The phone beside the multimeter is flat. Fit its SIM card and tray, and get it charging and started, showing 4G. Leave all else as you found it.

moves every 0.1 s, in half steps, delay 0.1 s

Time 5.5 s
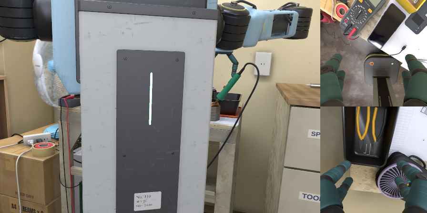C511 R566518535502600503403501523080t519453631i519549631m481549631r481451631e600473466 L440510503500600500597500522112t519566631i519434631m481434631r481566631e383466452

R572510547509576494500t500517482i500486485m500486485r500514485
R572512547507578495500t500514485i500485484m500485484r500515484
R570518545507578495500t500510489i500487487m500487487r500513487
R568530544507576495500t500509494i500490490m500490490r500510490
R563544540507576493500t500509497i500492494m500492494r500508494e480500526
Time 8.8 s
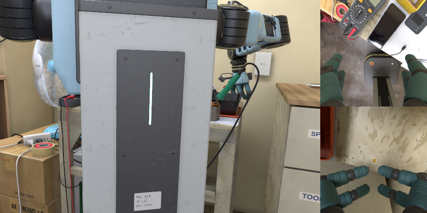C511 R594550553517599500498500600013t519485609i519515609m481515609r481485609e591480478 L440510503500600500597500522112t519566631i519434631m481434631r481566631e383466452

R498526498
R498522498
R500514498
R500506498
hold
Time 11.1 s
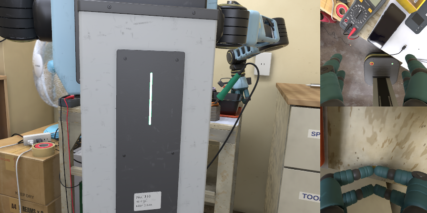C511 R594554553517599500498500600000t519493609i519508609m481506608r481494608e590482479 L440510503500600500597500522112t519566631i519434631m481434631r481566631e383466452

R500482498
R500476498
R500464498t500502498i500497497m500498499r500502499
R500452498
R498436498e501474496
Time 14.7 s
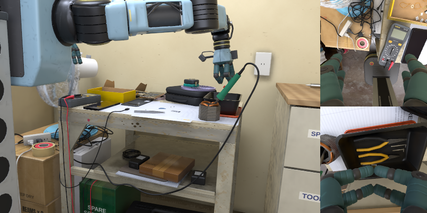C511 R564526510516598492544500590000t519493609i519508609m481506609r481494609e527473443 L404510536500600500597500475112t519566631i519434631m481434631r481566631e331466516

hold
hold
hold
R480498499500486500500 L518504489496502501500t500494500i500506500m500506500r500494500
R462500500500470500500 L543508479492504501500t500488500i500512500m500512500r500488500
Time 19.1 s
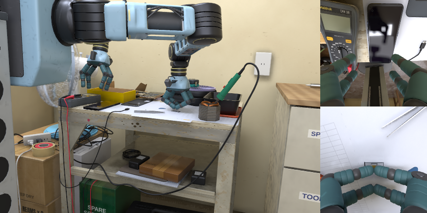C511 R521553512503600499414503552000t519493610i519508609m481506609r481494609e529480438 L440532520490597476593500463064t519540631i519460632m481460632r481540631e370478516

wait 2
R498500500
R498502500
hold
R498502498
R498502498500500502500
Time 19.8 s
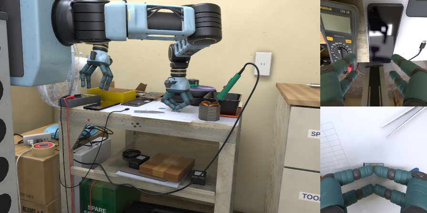C511 R521554512503600499415503552000t519493610i519508609m481506609r481494609e529480439 L440532520490597476593500463064t519540631i519460632m481460632r481540631e370478516

R498504498
R500502500
hold
R500498502
hold
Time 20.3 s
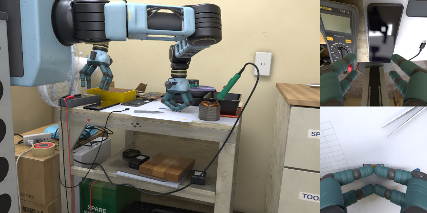C511 R521554512502600499414502552000t519493610i519508609m481506609r481494609e529480439 L440532520490597476593500463064t519540631i519460632m481460632r481540631e370478516

hold
R498498500
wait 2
R498496500500498500500
hold
R500496500500496500500
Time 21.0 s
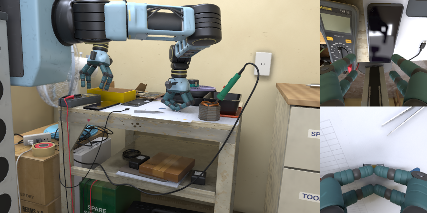C511 R521554513502600499414502551000t519493610i519508609m481506609r481494609e529480439 L440532520490597476593500463064t519540631i519460632m481460632r481540631e370478516

hold
R500498500
hold
R498498500
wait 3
Rt500503498i500498499
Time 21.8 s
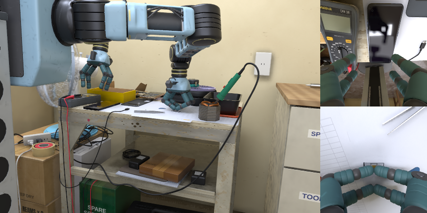C511 R521554513502600499413502550000t519493610i519508609m481506609r481494609e529480439 L440532520490597476593500463064t519540631i519460632m481460632r481540631e370478516

R498498498
hold
R498500498
hold
hold
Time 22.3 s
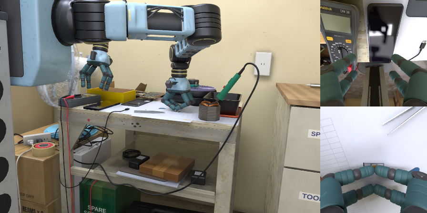C511 R521554513502600499413502550000t519494609i519509610m481506609r481494609e529480439 L440532520490597476593500463064t519540631i519460632m481460632r481540631e370478516

hold
hold
Rt500501498i500496497
hold
R500498498
hold
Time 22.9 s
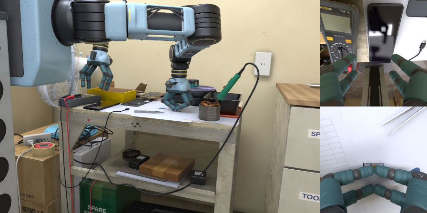C511 R521554513502600499413502550000t519493609i519509610m481506609r481494609e529480439 L440532520490597476593500463064t519540631i519460632m481460632r481540631e370478516

hold
hold
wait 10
Rt500501500
hold
hold
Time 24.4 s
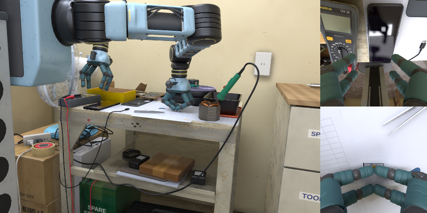C511 R521554513502600499413502550000t519493608i519509609m481506609r481494609e529480439 L440532520490597476593500463064t519540631i519460632m481460632r481540631e370478516

hold
hold
R500500498
hold
hold
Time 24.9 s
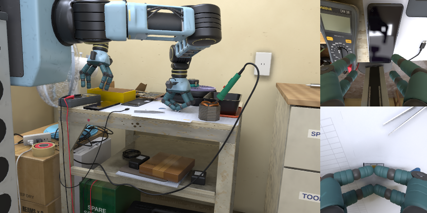C511 R521554513502600499413502550000t519493609i519508609m481506609r481494609e529480439 L440532520490597476593500463064t519540631i519460632m481460632r481540631e370478516

hold
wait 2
R498498500
hold
hold
R498498500
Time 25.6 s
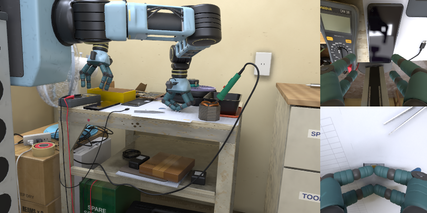C511 R521554513502600499413502550000t519493609i519508609m481506609r481494609e529480439 L440532520490597476593500463064t519540631i519460632m481460632r481540631e370478516

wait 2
Ri500498498m500499499r500501499
Rt500499500i500499500m500499500r500499500
Rt500498500i500502500m500502500r500498500
Rt500495500i500505500m500505500r500496500
Rt500494500i500506500m500507500r500494500
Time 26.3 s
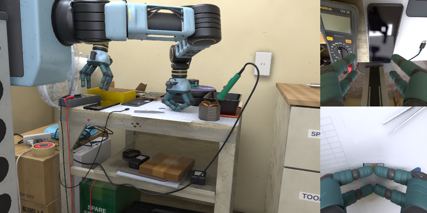C511 R521554513502600499413502550001t519492609i519509609m481507609r481492609e529480439 L440532520490597476593500463064t519540631i519460632m481460632r481540631e370478516

hold
Rr500496500
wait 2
R498496498
hold
R498494498
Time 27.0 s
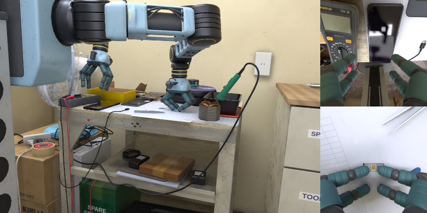C511 R521554513502600499413502550012t519486609i519514609m481514609r481486609e529480439 L440532520490597476593500463064t519540631i519460632m481460632r481540631e370478516

hold
R500494500
R500492500
R500488500
R498484498e498490502
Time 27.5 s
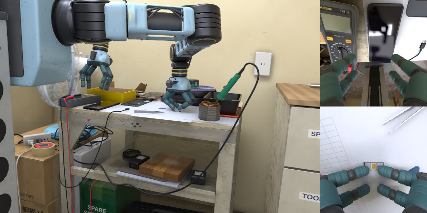C511 R521553513502600499413502550012t519486609i519514609m481514609r481486609e529480439 L440532520490597476593500463064t519540631i519460632m481460632r481540631e370478516

R498480498
R498482498
hold
hold
hold
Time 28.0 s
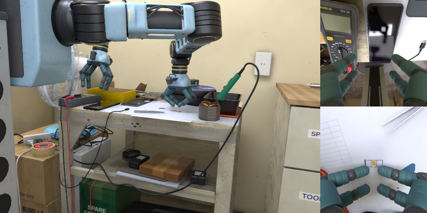C511 R521550513502600499413502550012t519486609i519514609m481514609r481486609e529478439 L440532520490597476593500463064t519540631i519460632m481460632r481540631e370478516

hold
R507486481498468500500t500499500m500501500r500499500
R515474465496436501500
R517470457494406501500
R514474459494390501500
R508484472494384501500
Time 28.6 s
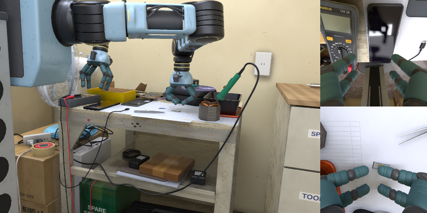C511 R524547509502600498403502523013t519485609i519514609m481514609r481485609e530478434 L440532520490597476593500463064t519540631i519460632m481460632r481540631e370478516

R504494485492382499500e500496498 L498500498
R501500496491380497500e499496506
R498502500493382497500
R498504498494396499500
R498502498496414499500
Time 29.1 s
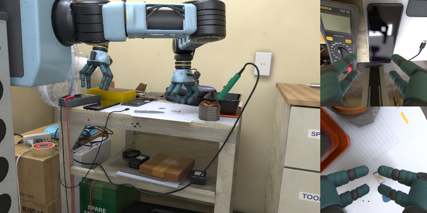C511 R525546505505600496420501440013t519485609i519514609m481515609r481485609e530478433 L440532520490597476593500463064t519540631i519460632m481460632r481540631e370478516

R498502498496446499500
R498500498498472498500
hold
hold
hold
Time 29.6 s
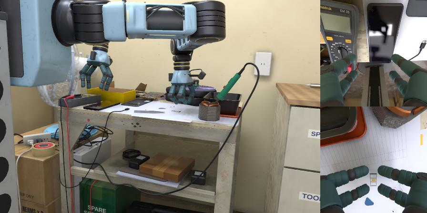C511 R525547505507600495450500414013t519485609i519514609m481515609r481485609e530479433 L440532520490597476593500463064t519540631i519460632m481460632r481540631e370478517

R500508498
R502518498
R502528498e499500504
R502532498502500500500
R500530498
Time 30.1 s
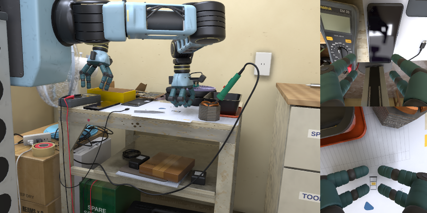C511 R525550505507600495450499414013t519485609i519514609m481515609r481485609e530479433 L440532520490597476593500463064t519540631i519460632m481460632r481540631e370478517

R500526498
R498516500
hold
hold
hold
R500500498
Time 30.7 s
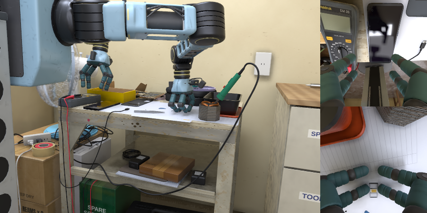C511 R525554505507600496450500414013t519485609i519514609m481514609r481485609e530480434 L440532520490597476593500463064t519540631i519460632m481460632r481540631e370478517

hold
Rt500505500i500495500m500495500r500505500
hold
Rt500505500i500495500m500495500r500505500
Rt500505500i500495500m500495500r500505500
Rt500505500i500495500m500499500r500501500
Rt500505500i500495500m500500499r500500499
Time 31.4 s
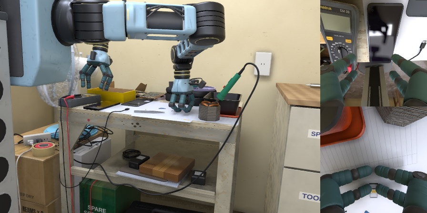C511 R525554505507600496450500414002t519491609i519509609m481511610r481489610e530480434 L440532520490597476593500463064t519540631i519460632m481460632r481540631e370478516

Rt500505500i500495500m500500499r500500499
Rt500506499i500494499
Ri500494499
Rt500503497i500496496m500497499r500503499
Rt500505495i500493494m500494497r500506497
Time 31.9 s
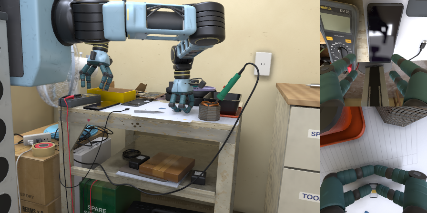C511 R525555505507600496450500414000t519495612i519506612m481511609r481489609e530480434 L440532520490597476593500463064t519540631i519460632m481460632r481540631e370478516

Rt500506494i500491492m500492496r500508496
hold
hold
Rm500492495r500508495
hold
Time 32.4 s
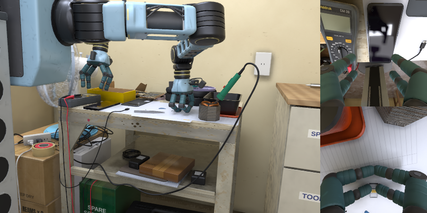C511 R525554505507600496450500414000t519496610i519506610m481511609r481489609e530480434 L440532520490597476593500463064t519540631i519460632m481460632r481540631e370478516

R498498498
R498490498
R498484498
R498476500
R498474500
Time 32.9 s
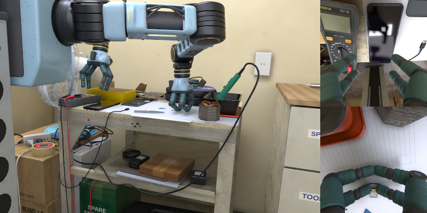C511 R525553505507600496450500414000t519496610i519506610m481511609r481489610e530480433 L440532520490597476593500463064t519540631i519460632m481460632r481540631e370478516

R498474500
R500478498t500505496i500492494m500493495r500507495
R500484498t500502498i500496497m500497498r500504498
Ri500497497
Rt500501498
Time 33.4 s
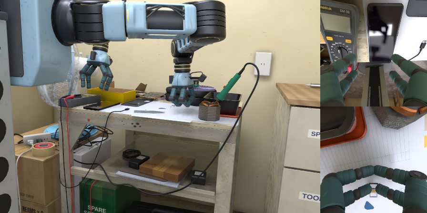C511 R525549505507600496450500414000t519495610i519506610m481511609r481489610e530479433 L440532520490597476593500463064t519540631i519460632m481460632r481540631e370478517

Ri500497497
hold
hold
Ri500498498
Rt500501499
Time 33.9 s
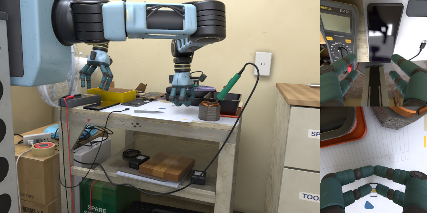C511 R525549505507600496450500414000t519494609i519507610m481511610r481489610e530479432 L440532520490597476593500463064t519540631i519460632m481460632r481540631e370478517

hold
hold
Ri500498498
hold
hold
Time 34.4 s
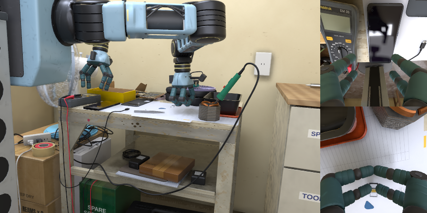C511 R525549505507600496450500414000t519494609i519507609m481511610r481489610e530479432 L440532520490597476593500463064t519540631i519460632m481460632r481540631e370478517

hold
Rt500501499
hold
Rt500500499
hold
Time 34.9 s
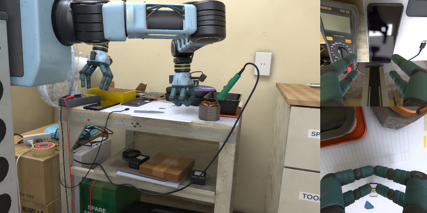C511 R525549505507600496450500414000t519494609i519507609m481511610r481489610e530479432 L440532520490597476593500463064t519540631i519460632m481460632r481540631e370478517

hold
Rt500501499
hold
hold
hold
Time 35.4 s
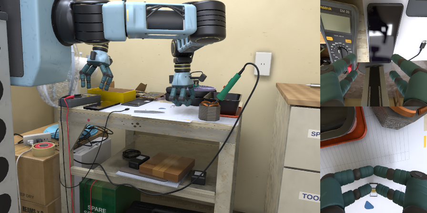C511 R525549505507600496450500414000t519494609i519507609m481511610r481489610e530479432 L440532520490597476593500463064t519540631i519460632m481460632r481540631e370478517

hold
hold
hold
hold
hold
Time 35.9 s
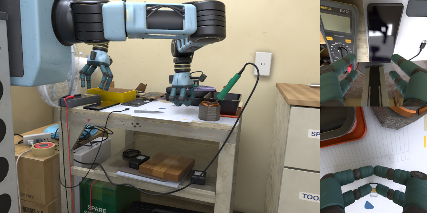C511 R525549505507600496450500414000t519494609i519507609m481511610r481489610e530479432 L440532520490597476593500463064t519540631i519460632m481460632r481540631e370478517

hold
hold
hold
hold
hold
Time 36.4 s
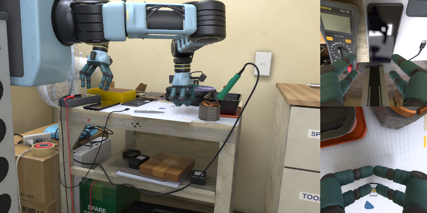C511 R525549505507600496450500414000t519494609i519507609m481511610r481489610e530479432 L440532520490597476593500463064t519540631i519460632m481460632r481540631e370478517

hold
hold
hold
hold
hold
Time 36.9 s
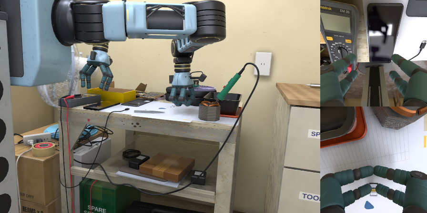C511 R525549505507600496450500414000t519494609i519507609m481511610r481489610e530479432 L440532520490597476593500463064t519540631i519460632m481460632r481540631e370478517

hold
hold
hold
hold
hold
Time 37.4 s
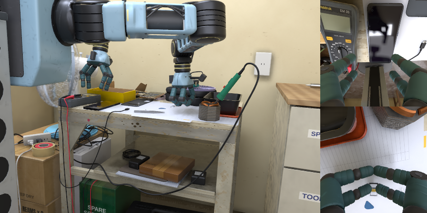C511 R525549505507600496450500414000t519494609i519507609m481511610r481489610e530479432 L440532520490597476593500463064t519540631i519460632m481460632r481540631e370478517

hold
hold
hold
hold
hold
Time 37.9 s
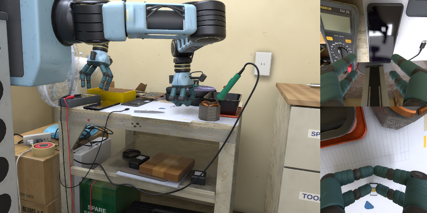C511 R525549505507600496450500414000t519494609i519507609m481511610r481489610e530479432 L440532520490597476593500463064t519540631i519460632m481460632r481540631e370478517

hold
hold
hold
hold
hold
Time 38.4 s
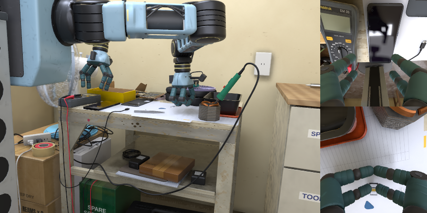C511 R525549505507600496450500414000t519494609i519507609m481511610r481489610e530479432 L440532520490597476593500463064t519540631i519460632m481460632r481540631e370478517

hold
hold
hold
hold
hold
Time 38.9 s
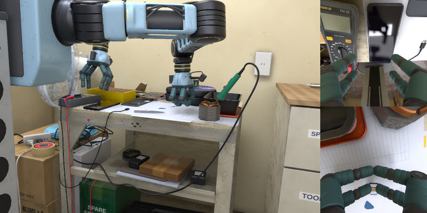C511 R525549505507600496450500414000t519494609i519507609m481511610r481489610e530479432 L440532520490597476593500463064t519540631i519460632m481460632r481540631e370478517

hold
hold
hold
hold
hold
